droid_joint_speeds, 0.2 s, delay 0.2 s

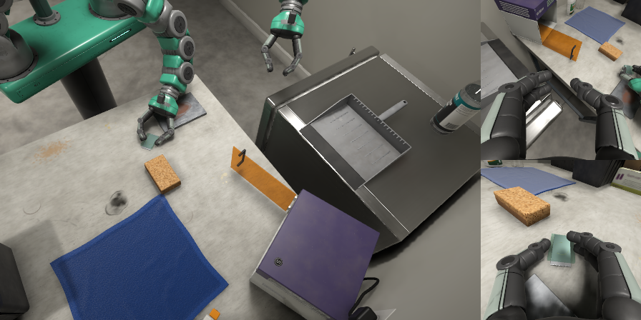R joints -74 19 29 21 89 -32 55, 543 -92 16, 30 -88 -37, -90 -39 19, 29, tips 0 -24 145, 12 17 144, -12 27 147. L joints 43 15 -16 16 -102 -26 163, 770 232 232, 36 -70 -62, -89 -45 0, 28, tips 0 23 146, 12 -22 147, -12 -22 146. Camera 1036 -375 804, -25 44 -86, 79 61 9

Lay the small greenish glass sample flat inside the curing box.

[0.04, -0.03, 0.00, 0.01, -0.03, -0.02, -0.02, 0.89, 0.000, 0.000, 0.000, 0.000, 0.007, 0.001, 0.000, -0.010, -0.001, 0.00, 0.00, 0.00, 0.00, 0.00, 0.00, 0.00, 0.77, 0.000, 0.000, 0.000, 0.000, 0.000, 0.000, 0.000, 0.000, 0.000]
